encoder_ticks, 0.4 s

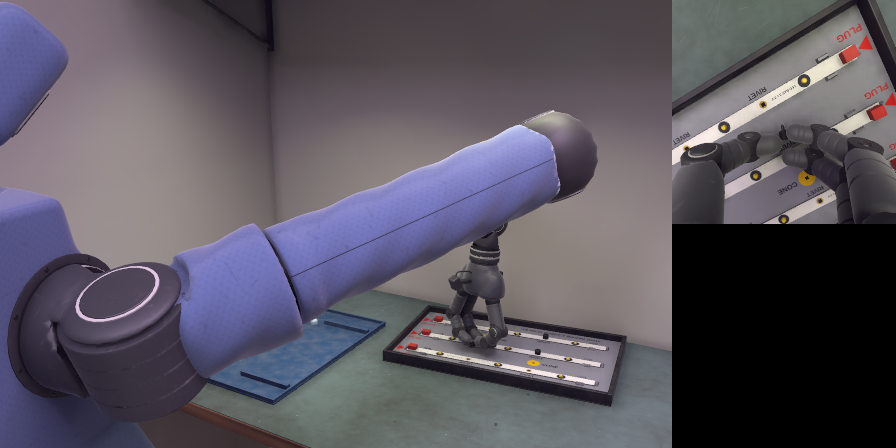R joints 111 40 -124 81 -75 24 73, 861 -390 23, -9 6 -99, 57 82 0, 2, tips 0 -14 159, 15 12 161, -15 9 159. Torso joints 539. Base. Camera -411 -719 635, 86 44 -26, 44 -90 -3
3311,2503,642,2967,1195,2322,2879,2,0,-14,159,15,12,161,-15,9,159,539,0,0,2048

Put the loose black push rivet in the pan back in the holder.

3321,2502,646,2964,1181,2329,2874,0,0,-11,157,15,8,159,-15,9,159,539,0,0,2048
